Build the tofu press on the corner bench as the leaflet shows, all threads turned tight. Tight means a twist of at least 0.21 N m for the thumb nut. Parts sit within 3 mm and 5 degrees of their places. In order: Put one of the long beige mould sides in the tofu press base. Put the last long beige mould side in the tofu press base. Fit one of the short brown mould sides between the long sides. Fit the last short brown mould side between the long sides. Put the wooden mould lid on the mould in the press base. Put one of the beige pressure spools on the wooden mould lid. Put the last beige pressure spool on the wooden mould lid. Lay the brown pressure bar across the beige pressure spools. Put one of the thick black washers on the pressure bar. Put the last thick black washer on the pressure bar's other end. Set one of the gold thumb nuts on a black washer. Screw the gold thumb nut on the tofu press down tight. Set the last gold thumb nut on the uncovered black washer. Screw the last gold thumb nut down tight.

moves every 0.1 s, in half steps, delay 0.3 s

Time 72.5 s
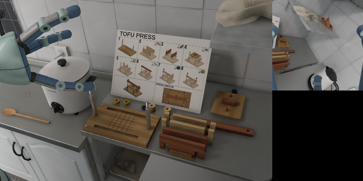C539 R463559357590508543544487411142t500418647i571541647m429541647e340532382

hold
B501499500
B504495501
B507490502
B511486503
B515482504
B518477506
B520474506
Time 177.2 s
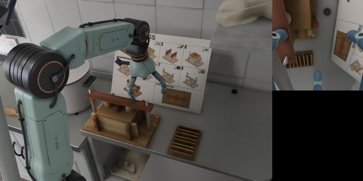C539 R498652438511599511582485555111t500433647i554531647m446531647e438574363

R564504502514536495500t500509500i489494496m510494496
R565506498513536497500t500508500i490494493m510494493
R565506496515536498500t500509500i489493487m511494489
R565506498515536498500t500509500i490494489m511494489
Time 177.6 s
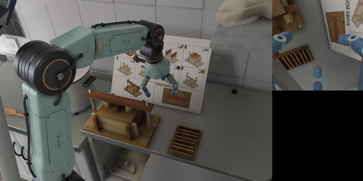C539 R512653439517597517593479530086t500443647i541524646m458524646e441575367

R563508495513536499500t500512494i490494493m510494493
R563508495513536499500t500512491i491495498m509494497
R563508495513536499500t500512488i489494500m510494499
R562510493512536501500t500512491i489494500m511494500
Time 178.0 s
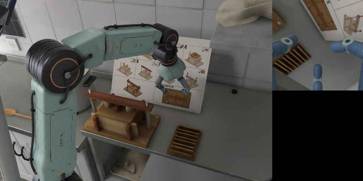C539 R526654439523595521597476501057t500454646i527516634m472516634e445576370

R562510493512536501500t500509495i489494500m511494500
R559510494512536501500t500507498i495497500m505497500
R557510494512536501500t500505499i496497499m505497499
R555512495512536501500t500505499
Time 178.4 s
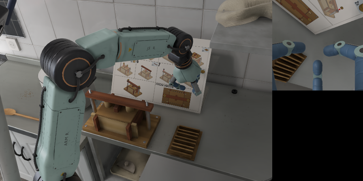C539 R540656437528593523594479473028t500470634i516509633m484509633e452579374

R555514495514536502500t500511500
R552514499514536502500t500503500i498499499m502499499
R551514501512536503500t500503498i495497497m505497497
R548514504513534505500t500505500i499500500m500500501
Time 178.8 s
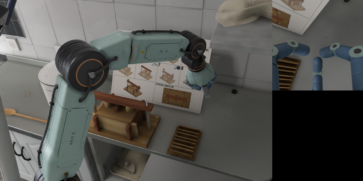C539 R552659436533592523583484447015t500477632i511506633m490506632e458582377

R546516508513534505500t500505501m499500501
R541516510513534505500t500504501
R538516514515536506500t500500499m499500500
R537516518515536506500t500502498i497498498m503498498
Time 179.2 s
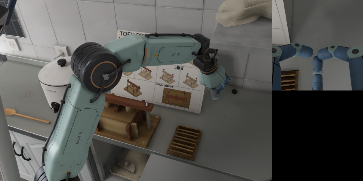C539 R564662437536590523566493425007t500484632i508504631m492505632e466586380

R536518522515534508500t500503500i501500500m500501500
R532518527514532510500t500502500i498499499m502499499
R530518528516532510500t500503498i496498497m504498497
R525518531516532508500t500501501i501501501m499501501
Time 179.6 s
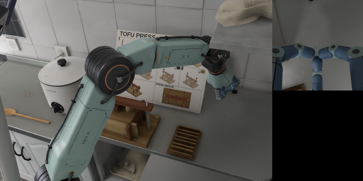C539 R572665440537590522544504410005t500487631i508505631m492504632e473591384

R525520533518532509500
R524520535518532511500
R524520537518532511500
R521518538520532511500
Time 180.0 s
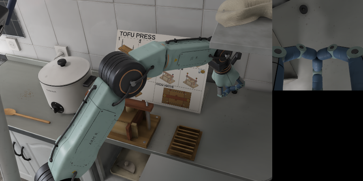C539 R578669447536590524520518404002t500490632i508504631m492504631e480598388

R519518538520530511500
R522520536520530511500
R522520536522530510500
R520518534522528510500
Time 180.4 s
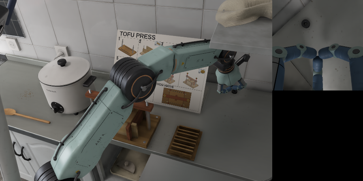C539 R583674455535590528494532405005t500489633i509505632m491505633e486606392

R518518534522528510500
R520520534525526508500
R519518532525526508500
R516516525523522508500
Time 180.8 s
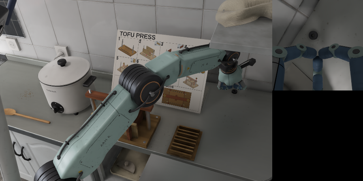C539 R587678463534588534471544415005t500489633i509505632m491506633e492614395

R513512520519518505500
R513510514516514504500
R508506508512508503500
R505504503506504501500
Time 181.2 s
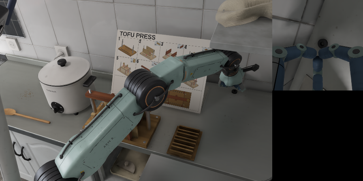C539 R591681469536583542454555430005t500489633i509505632m491506633e495620397

hold
hold
hold
Rt500502501i500500502m500500502
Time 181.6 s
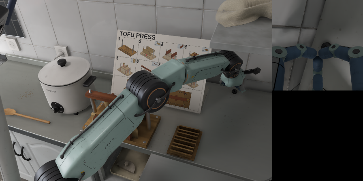C539 R593683471537581546449559437005t500489633i509505632m491506633e496622397

Rt500511504i501502510m498501510
Rt500528504i503504518m496502518
Rt500538497i506508519m492504519
Rt500535490i502505512m496501512
Rt500519492i497501504m498500505
Rm503498501
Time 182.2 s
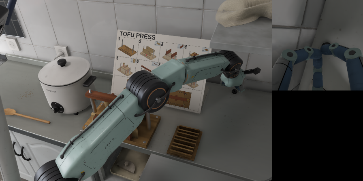C539 R593683471537581546449559437009t500506639i513509647m486508647e496622397

Rt500499501i496498499m504498499
Rt500491507i492493490m506497492
Rt500484510i498495477m505498476
Rt500477512i505498461m498502460
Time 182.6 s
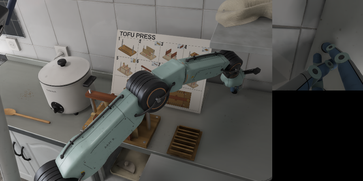C539 R593683471537581546449559437029t500532631i512512654m483509655e496622397

Rt500477510i512504463m494504465
Ri507505477
Rt500486507i501503487m499503486
Rt500494502i502501496m498502494
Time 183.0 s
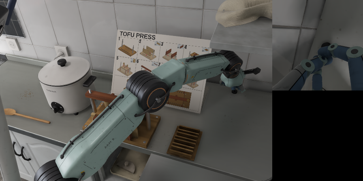C539 R593683471537581546449559437016t500521636i512505628m487505628e496622397

hold
R500502502i501501499
R501506504
R501508504
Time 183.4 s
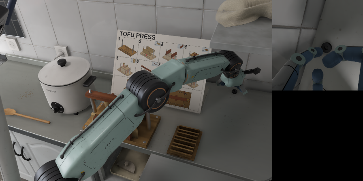C539 R593683471537581546449559437009t500502646i516509609m484509608e496622397

R501510504
R501508504
R503508505
R503508503
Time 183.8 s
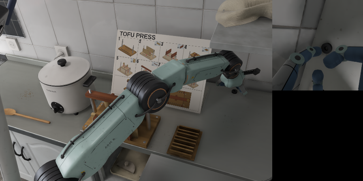C539 R593684472537581546449559437009t500500647i517510608m484510608e496623398

R501510502
R501512502
R500512502
R500510500
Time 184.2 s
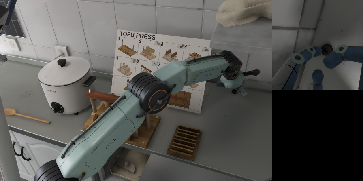C539 R593686472537581546449559437009t500500647i517510608m484510608e497624398

R500510500
R500510500
R500510500
R500510500
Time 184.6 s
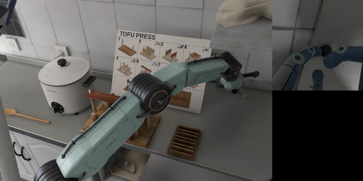C539 R593688473537581546449559437009t500500647i517510608m484510608e497625399

R500512500
R500500500
hold
hold
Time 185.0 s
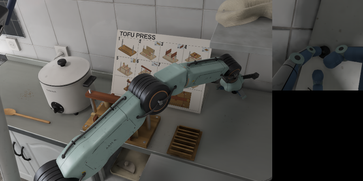C539 R593690473537581546449559437009t500500647i517510608m484510608e497625399

hold
hold
Rt500501500
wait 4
R499500498
R496502491
R494502484t500501499
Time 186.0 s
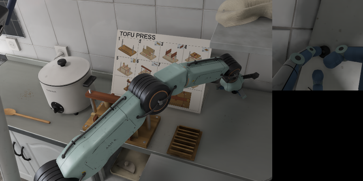C539 R593689473537581546449559437009t500500647i517510608m484510608e497625399

R491502479
R491500477
R491502477
R491502479
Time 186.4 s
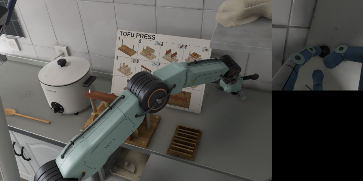C539 R592690470537581546449559437009t500500647i517510608m484510608e496623398

R490502481
R492500483
hold
hold
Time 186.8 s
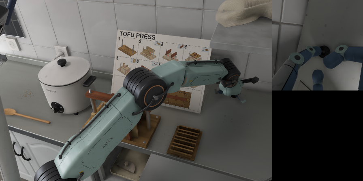C539 R590690465537581546449559437009t500500647i517510608m484510608e494617395

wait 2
R500498500
R500494500
R500490500
R500490500
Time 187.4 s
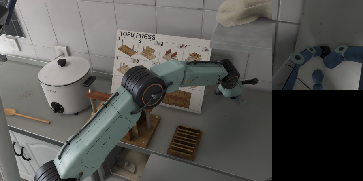C539 R589689464537581546449559437009t500500646i517510608m484510608e493615394

R500494500
R502498500498502500500t500499500
hold
R500500500500500500500
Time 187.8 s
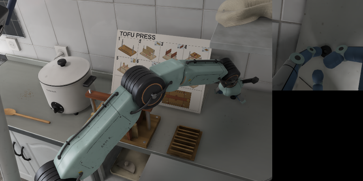C539 R589688464537581546449559437010t500501646i517510608m484510608e493615394

hold
hold
R499484498
R496468493498500501500
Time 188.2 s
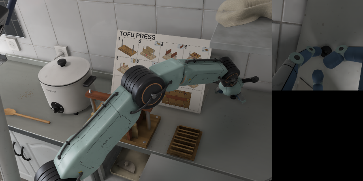C539 R590688464537581545449558437009t500500646i517510608m484510608e493615394

R488466476495502505500
R483474461490502508500
R482484456490502508500
R483492461492502508500
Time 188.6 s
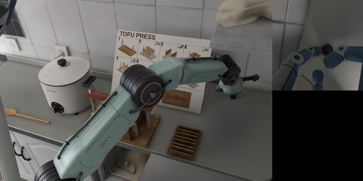C539 R589684463537582545449558437009t500500646i517510608m484510608e492613394

R489498479
R498500493
hold
hold
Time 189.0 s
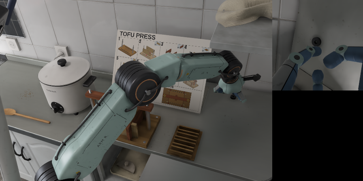C539 R585680454533586539444551434009t500500646i517510608m484510608e489608390

Rt500500501m500500501
Rt500488505i503502511m497502511
Rt500467509i517510531m482510531
Rt500438505i540523538m460523538
Rt500433496i548528526m451528526
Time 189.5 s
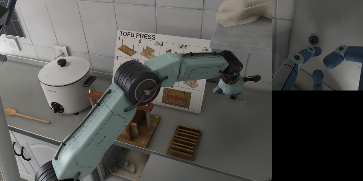C539 R585680453532587538444550434010t500499647i517510609m484510609e489608390

Ri535520509m465520509
Rm483509500
Rt500491496i508505498m492504498
Rt500496498i505503499m495503499
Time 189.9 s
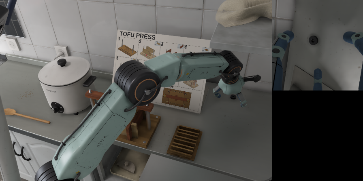C539 R585680453532587538444550434118t500433652i558534648m442534648e489608390

Rt500503499i496497499m504498499
Rt500516500i490494500m510494500
Rt500514500i490494500m510494500
Rt500510500i490494500m510494500
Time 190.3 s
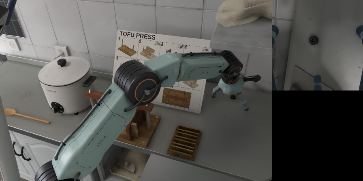C539 R585680453532587538444550434142t500419647i570541646m430540647e489608390

Rt500504500i490494500m510495500
Rt500504500i490494500m510494500
Rt500505500i490494500m510494500
Rt500506500i490494500m510494500
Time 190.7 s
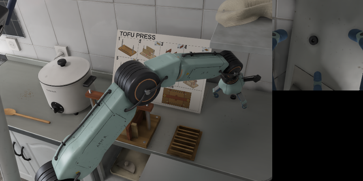C539 R585680453532587538444550434115t500434647i557533647m443533647e489608390

Rt500508500i490494500m510494500
Rt500509500i490494497m510494498
Rt500509500i490494493m510494494
Rt500508499i490494489m510494489
